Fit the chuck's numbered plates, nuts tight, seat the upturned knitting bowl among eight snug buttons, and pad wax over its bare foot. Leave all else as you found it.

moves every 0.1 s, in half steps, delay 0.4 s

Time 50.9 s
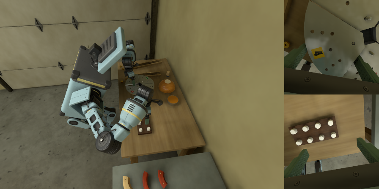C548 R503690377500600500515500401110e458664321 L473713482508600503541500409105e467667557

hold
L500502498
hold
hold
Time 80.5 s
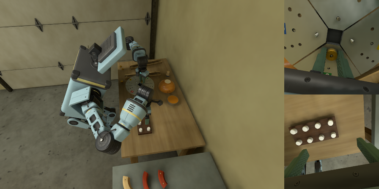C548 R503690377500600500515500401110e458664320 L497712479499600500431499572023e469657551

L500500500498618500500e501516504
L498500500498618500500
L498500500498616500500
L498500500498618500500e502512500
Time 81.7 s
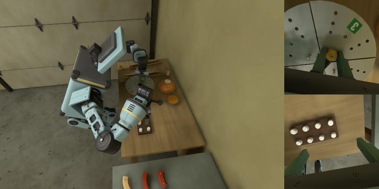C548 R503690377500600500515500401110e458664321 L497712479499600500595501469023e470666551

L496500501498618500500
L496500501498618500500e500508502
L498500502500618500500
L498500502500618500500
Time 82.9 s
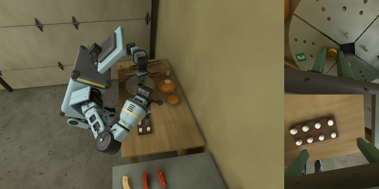C548 R503690377500600500515500401110e458664320 L497712479499600500414500449023e471671550

hold
L498500502500502500510
L497500504500496500509
L498500502500454500500
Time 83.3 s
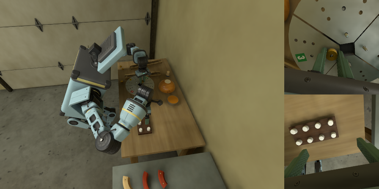C548 R503690377500600500515500401110e458664320 L497712479499600500414500450023e471671550

L500500500500410500500
L500500500500390500500e497490504
L500500500500384500500
L500500500500384500500
L500502500500384502500e500492498
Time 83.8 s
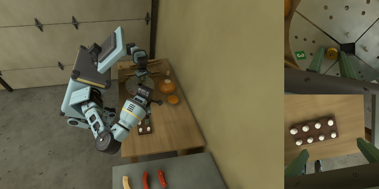C548 R503690377500600500515500401110e458664320 L497712479499600500421500438032e471671551

L500500500500384502500
L500498500500384500500
L500500500502384500500e498486502
L500500500502384500500
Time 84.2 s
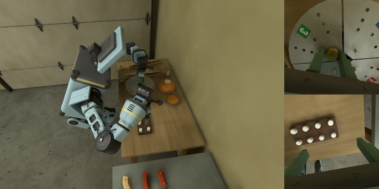C548 R503690377500600500515500401110e458664320 L497712479499600500493500400032e471670551

L500500498500386500500
L500500498500384500500e497488504
L500500500500384500500
L500498500500384500500
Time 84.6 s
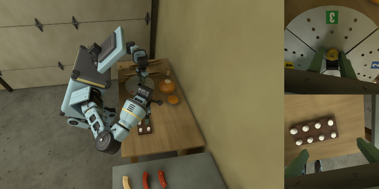C548 R503690377500600500515500401110e458664320 L497712479499600500573501431032e470667551

L500498500500384500500e498488502
L500500500500384502500
L500500500500384502500
L500502500500384502500e495486503
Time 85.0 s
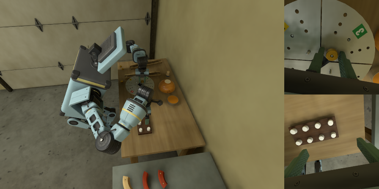C548 R503691377500600500515500401110e458664321 L497712479499600500599500511032e470665551

L500500500500384500500
L500498500500392500467
L500500500500430500500
L500500500500478500500
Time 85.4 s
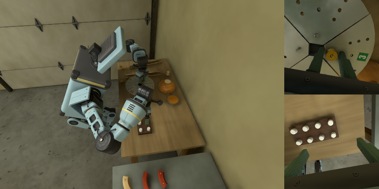C548 R503690377500600500515500401110e458664320 L497712479499600500556500583032e470663551

L500500500500540500500e500502502
L500500500500588500500
L500500500500608500500e502510500
L500500500500612500500
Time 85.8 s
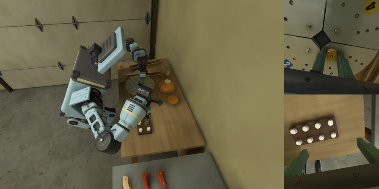C548 R503690377500600500515500401110e458664321 L497712479499600500487500599024e469661551

L500500500500612500500
L500500500500612500500e502512500
L500500500498612500500
L498500500498612500500e500506502
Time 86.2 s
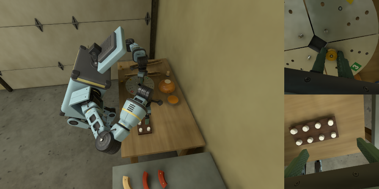C548 R503690377500600500515500401110e458664321 L497712479499600500537500593024e470662551

L498500500498610500500
L498500500500612500500
L498500500500612498500
L498500500500612498500e502510498
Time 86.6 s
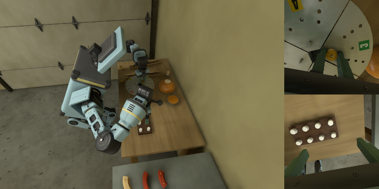C548 R503690377500600500515500401110e458664320 L497712479499600500594501534024e470665551

L496502499500612500500
L496502499498612500500e500506502
L496502499498612500500
L496502501500610500500
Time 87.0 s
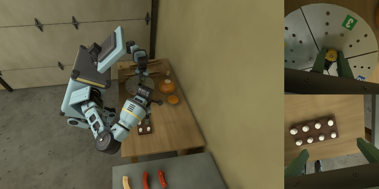C548 R503690377500600500515500401110e458663320 L498712479499600500589501454024e470667551

L498502502500584500500
L500502502500556500500
L500502502500534500500
L500502502500522500500
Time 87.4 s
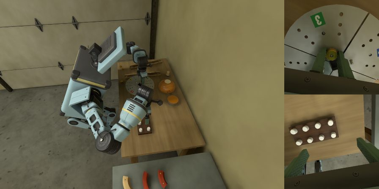C548 R503690377500600500515500401110e458664321 L497712479499600500526500403025e471669551

hold
hold
L500502502500530500500e500494498
L500502502500556500500
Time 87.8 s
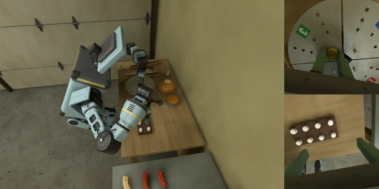C548 R503690377500600500515500401110e458664320 L497712479499600500481500402024e471671551

L500500502500558500500
L500500500500546500500
L500500500500530500500
L500500500500518500500
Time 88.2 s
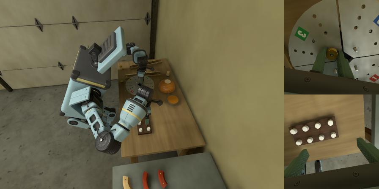C548 R503690377500600500515500401110e458664321 L497712479499600500469500405025e471670551

L500500500500510500500
hold
hold
L500500500500502500516
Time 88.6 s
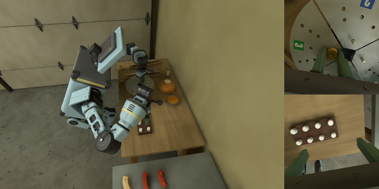C548 R503690377500600500515500401110e458664321 L497712479499600500440500420024e471671551

hold
hold
hold
hold
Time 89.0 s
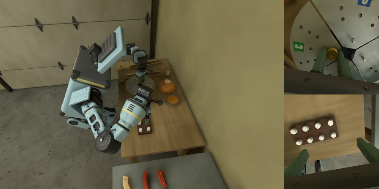C548 R503690377500600500515500401110e458664321 L497712479499600500437500422023e471671551

hold
L500486500
L500470500
L500464500
L500468500
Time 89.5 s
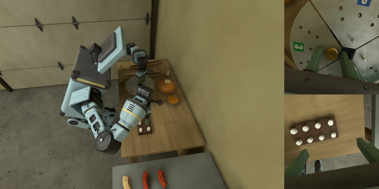C548 R503690377500600500515500401110e458664321 L497712479499600500436500423039e471671551

L500482500
L500494500
hold
hold
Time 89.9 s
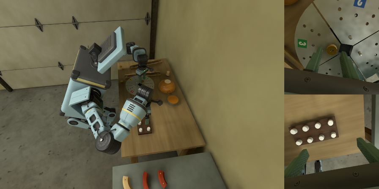C548 R503690377500600500515500401110e458664321 L497706479499600500436500423039e471669550

B499500500
B490500500
B475500500
B461500500
B453500500
B454500500
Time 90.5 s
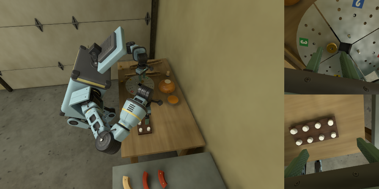C548 R503690377500600500515500401110e458664320 L497704479499600500436500423039e471667550

B465500500
B483500500
B497499500
B502496500
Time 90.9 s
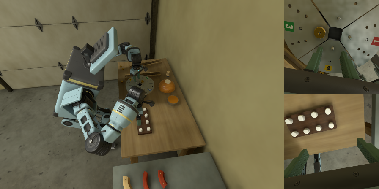C548 R488690374500600500515500401110e443664318 L482704477499600500436500423039e456667548

B502491500
B500487500
B499483500
B499479500
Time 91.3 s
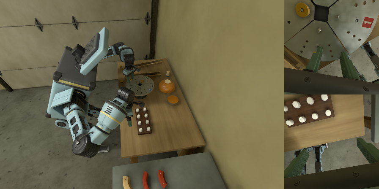C548 R478690373500600500515500401110e434664317 L472704475499600500436500423039e447667546

B500476500
B500473500
B499470500
B499468501
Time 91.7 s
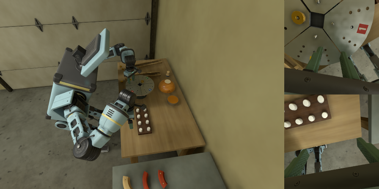C548 R479690368500600500515500401110e435664312 L474704470499600500436500423039e448667541

B499466501
B499464500
B500462500
B500462500
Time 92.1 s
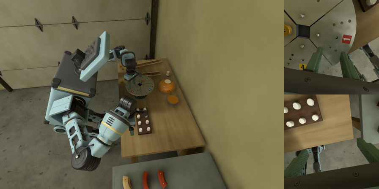C548 R481690357500600500515500401110e436664300 L476705459499600500436500423039e449667530

B499462500
B499462500
B500463500
B500464500
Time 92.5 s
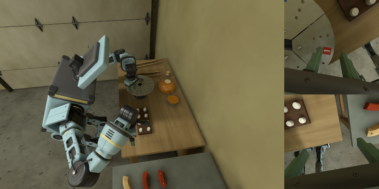C548 R483690341500600500515500401110e439664285 L478704444499600500436500423039e451667514

B500465500
B499467501
B499470501
B499473500
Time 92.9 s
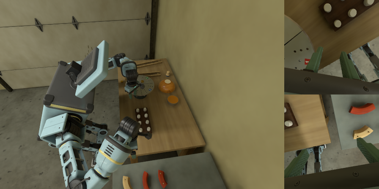C548 R486690325500600500515500401110e441664268 L480704427499600500436500423039e454667498

B500476500
B500479500
B500482500
B500486500
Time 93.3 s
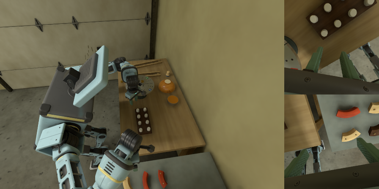C548 R488690310500600500515500401110e443664254 L482704413499600500437500423039e455667484

B500491500
B500495500
hold
hold
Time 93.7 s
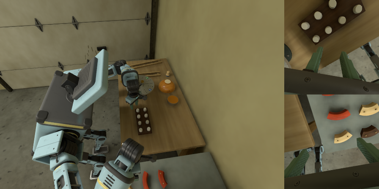C548 R489690301500600500515500401110e444664245 L483705403499600500436500423039e457667474

L492500523500488500500e489486521
L483500546500472500503e472478548
L475498569500460500500e459482569
L471498585500450500500e449494579
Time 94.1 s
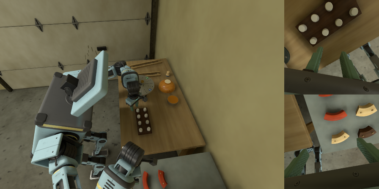C548 R490690298500600500515500401110e445664242 L484704401499600500437500423039e457667471

L467502596500444500500e439502584
L465500598500444500500e430504584
L465500598500444500500e425506577
L465500598500442500500e423506569
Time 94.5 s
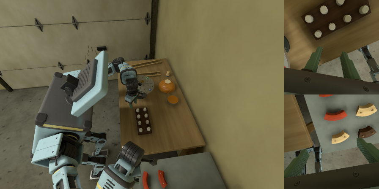C548 R490690298500600500515500401110e445664242 L480704410499600500451500413042e452664480

L465500598500442502500e417508564
L467498598500444502500e412506559
L466500600502444500500e411508551
L467500598502444500500e410512545
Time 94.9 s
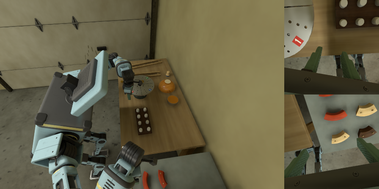C548 R490690298500600500515500401110e445664242 L473704431500600499492499400042e437665498

L465502598500444500500e405510538
L464500600500442500500
L465498598502442500500
L465500598502442502500
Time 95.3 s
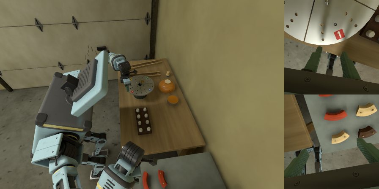C548 R490690298500600500515500401110e445664242 L466704452500600499535499406042e418667511

L465502598500444502500
L467506596500444500500
L467522594502444500500
L468540586502444500500
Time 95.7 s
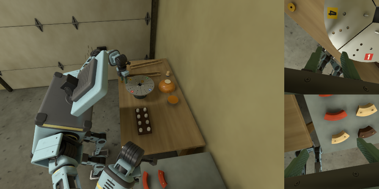C548 R489690298500600500515500401110e445664242 L458704474500600499571499430042e397669519

L474562575502442500500
L480578562500442500500
L484584550500446500500
L486582540502450500500
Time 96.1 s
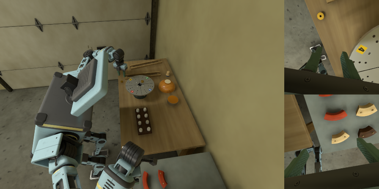C548 R489690298500600500515500401110e445664242 L451706495500600499594500466042e381673520

L490570527502464500500
L496552514500478498500
L499528506
L500508502500498500500
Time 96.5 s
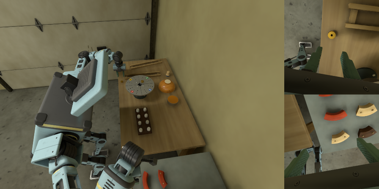C548 R489690298500600500515500401110e445664242 L446722509500600499600500509042e370675519

L500500500
hold
hold
hold
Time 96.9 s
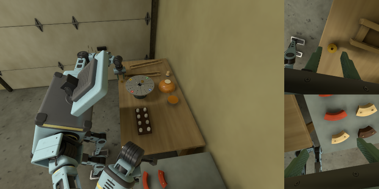C548 R489690298500600500515500401110e445664242 L445734513500600500596500528042e367675519

L502516498
L505532497
L504538499
L502536498
L502528498
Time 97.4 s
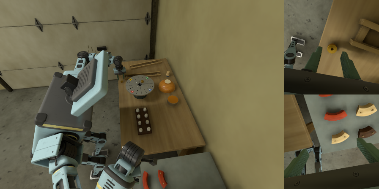C548 R489690298500600500515500401110e445664242 L445734513500600500596500528042e367675519

L500520500
L500512500
L500504500
hold
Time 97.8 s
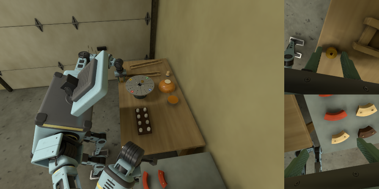C548 R489690298500600500515500401110e445664242 L446742512500600500596500528042e369676519

hold
L500502500500500500495
L500500500500500500460
L500498500502500498462
hold
L500498500500500500500
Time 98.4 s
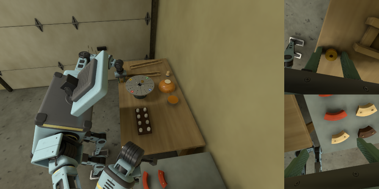C548 R489690298500600500515500401110e445664242 L446744512500600500596500528043e369676519

hold
hold
L500500500
hold
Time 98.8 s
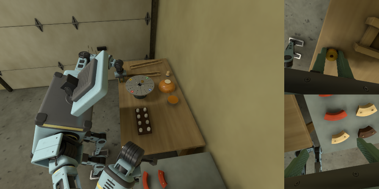C548 R490690298500600500515500401110e445664242 L446744512500600500596500528024e369676519

hold
L500478500500498500500
L500456500500492500500e494504499
L500446498500468500500
L501448496500442500500
L505446495498428500500
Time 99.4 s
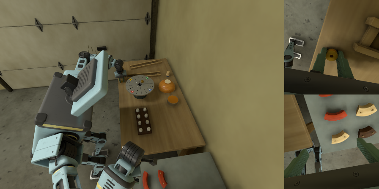C548 R490690298500600500515500401110e445664242 L445743512500600500596500528023e369676519

L509448493498426500500
L514448490500426500500
L516450486500424500500
L519452483500424500500
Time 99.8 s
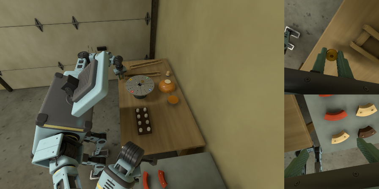C548 R489690298500600500515500401110e445665242 L446732512500600500583500555023e368676519

L521452481500424500500
L523454479500424500500e532492503
L524456477498424500500e536488502
Re498496502 L528460476498424498500e538486502
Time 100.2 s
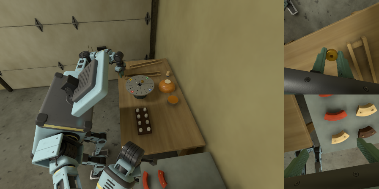C548 R490690298500600500515500401110e445665242 L449720509500600500541500591023e372675520

Re500500502 L530464474500424500500e542488500
L535470471500424500500e547490497
L537478467500426500500e547492495
L538484465500426500500e548490493
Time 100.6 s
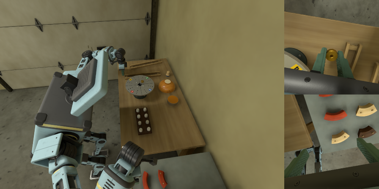C548 R490690298500600500515500401110e445664242 L454710505500600500485500599023e379674520

L540488464500426498500e548488493
L542496464498424498500e548490491
L542500464498424500500e550492490
L540500462498424500500e550492488
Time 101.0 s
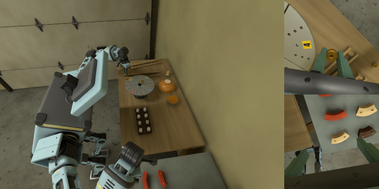C548 R489690298500600500515500401110e445664242 L461705498500600501435499576023e389671520

L540500464500426500500e551490486
L542500464500426500500e547490485
L542502464500424500500
L540504464500426498500
